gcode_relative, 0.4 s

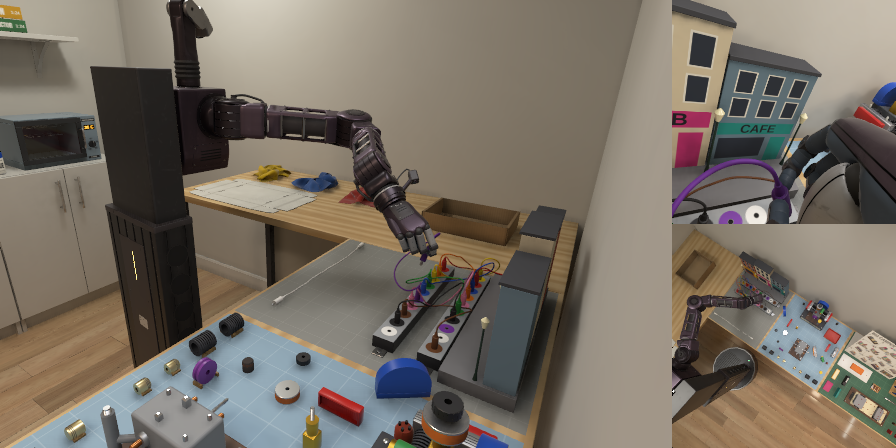R 62 -740 164, 22 -33 -92, -58 -80 15, 2, tips 14 29 90, 17 48 92, 6 38 53, -8 36 47, -19 35 42. Base. Camera -612 -1045 490, 74 58 -35, 63 -78 3

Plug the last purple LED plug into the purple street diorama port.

G91 G1 X-6.2 Y-31.4 Z-26.0 A-4.9 B-13.3 C-8.0 S0.0
